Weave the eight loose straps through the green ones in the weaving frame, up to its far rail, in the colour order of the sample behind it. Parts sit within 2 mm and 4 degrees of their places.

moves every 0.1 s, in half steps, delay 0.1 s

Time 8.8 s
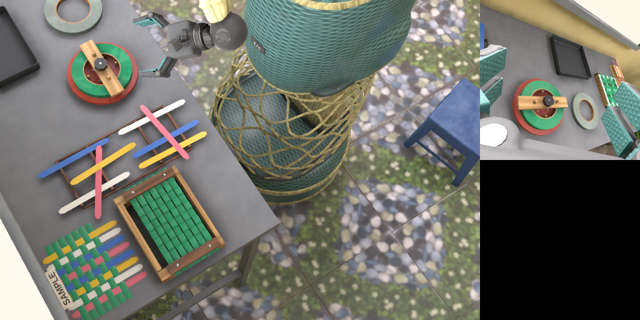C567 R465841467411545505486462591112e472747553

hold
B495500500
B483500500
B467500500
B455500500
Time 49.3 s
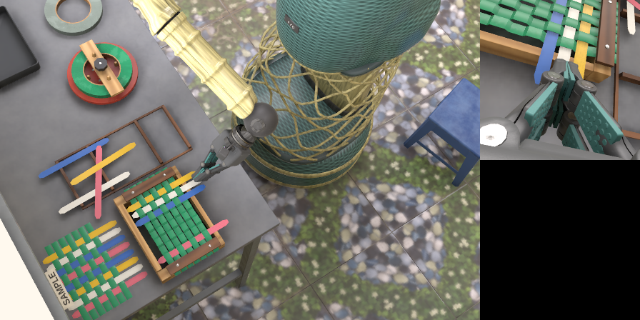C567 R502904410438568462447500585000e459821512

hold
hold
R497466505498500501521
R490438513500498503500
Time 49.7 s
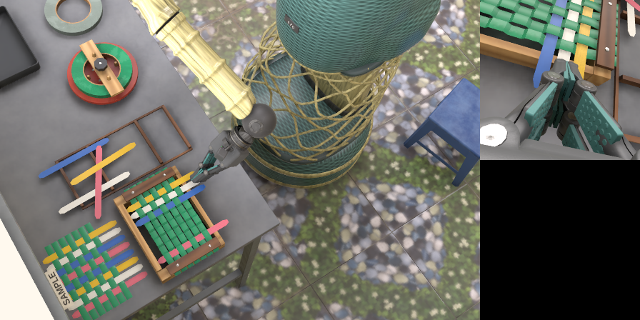C567 R501899411438568461447500585001e459819513

R461448528497496505500
R428484542495494507500
R409506547494492508500
R406510550494492508500
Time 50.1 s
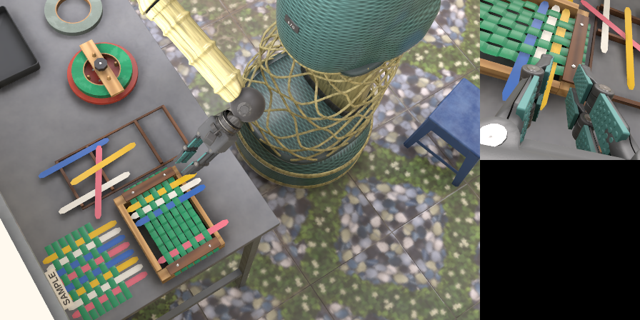C567 R488896418437564457444500583027e451815527

R410510549492492509500
R408510549492492509500
R408512549495492509500
R410510549495494509500
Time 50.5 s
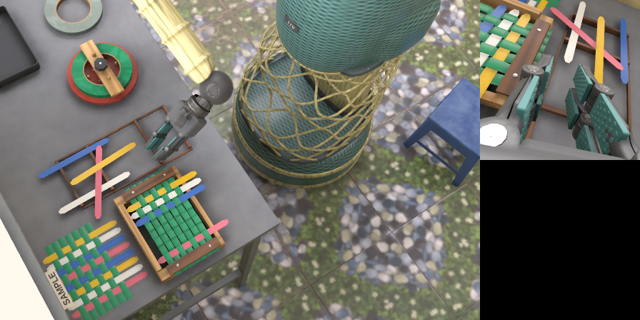C567 R468898429435557449439500579027e442816547

R419508544494494508500
R431508536495494507500
R458504522
hold
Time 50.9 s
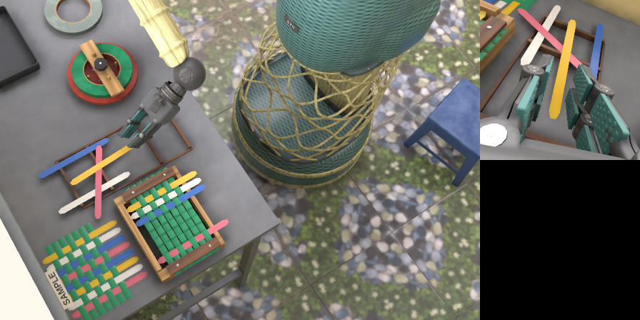C567 R454900437435552445435500576027e437819562

R500500497498500501500
R502500499
hold
hold
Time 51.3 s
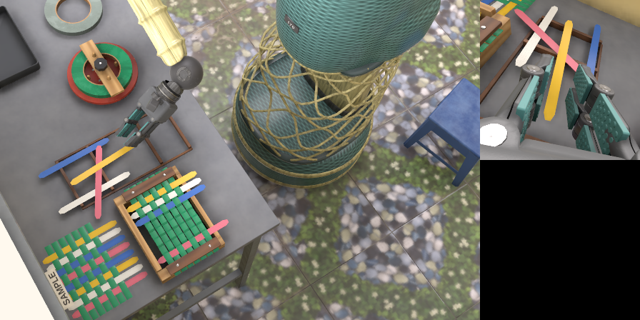C567 R454900437435552445435500576027e437819563

hold
R502500499
R502498499
hold
hold
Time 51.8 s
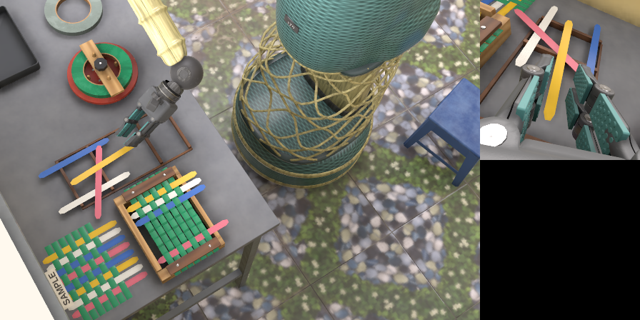C567 R454899436435552445436500576027e437819562

R502500499
hold
R496514498
R489536496
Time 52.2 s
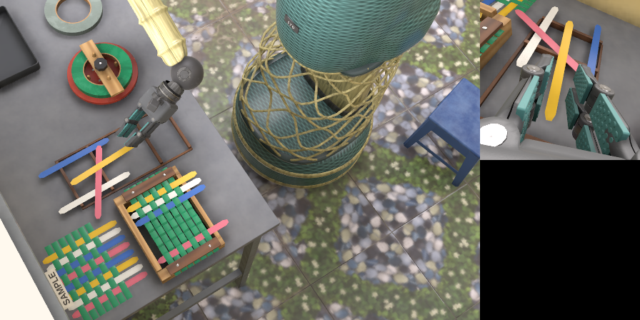C567 R453901436434552445436500576027e437820562

R486550496
R491544495
R497528497
R499512498
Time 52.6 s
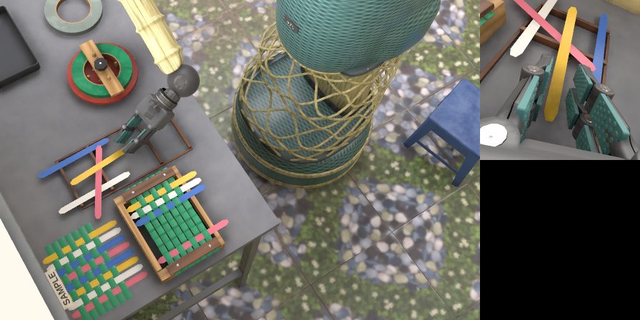C567 R452909435435552445436500576027e435826560

hold
hold
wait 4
R501500502
hold
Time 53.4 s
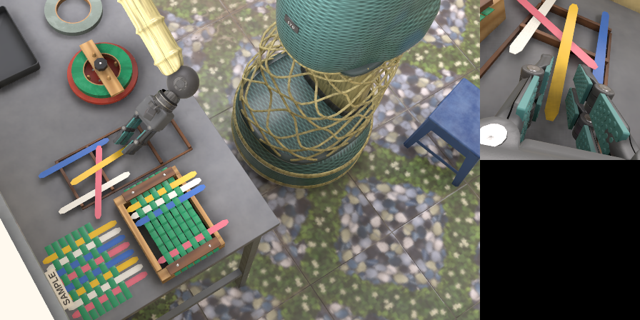C567 R451910435435552445436500576027e435826560

R500500500
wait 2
R500500500
R500502500
R500504500
hold
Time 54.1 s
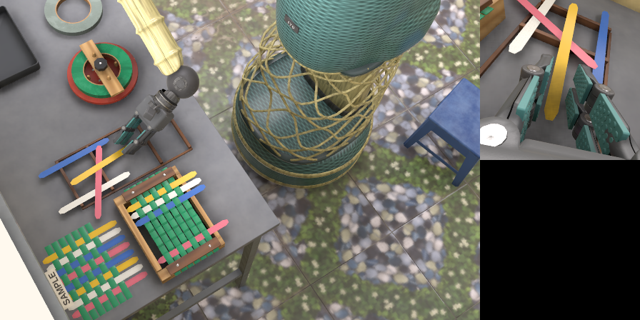C567 R451910435435552445436500576027e435826560

R500502500
R500502500500500500490
R500504500502500499486
hold
